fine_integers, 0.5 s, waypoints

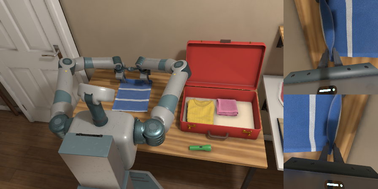R 748 -87 787, 31 -2 -95, 95 -3 31, 18. L 753 97 786, 31 0 -95, -95 2 -31, 18. Base. Camera -578 -393 2050, 67 19 -72, 15 -98 -11
74835,-8667,78709,20726,20136,3137,1806,75263,9713,78604,-20271,20684,-3185,1845,0,0,0

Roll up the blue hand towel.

74052,-8635,78924,18608,18131,6230,1742,74478,9691,78852,-18195,18694,-6337,1842,29,17,-1
